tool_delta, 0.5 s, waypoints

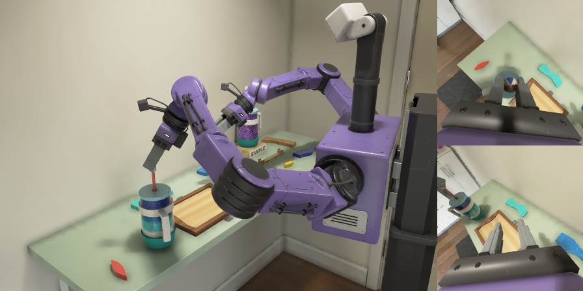R -32 440 1269, -76 59 -26, -26 9 96, 34. L -184 413 977, -53 85 6, 10 0 99, 27. Base. Camera 659, -1 36 93, 100 3 0

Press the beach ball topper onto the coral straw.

R500500500 L495500506500500500490
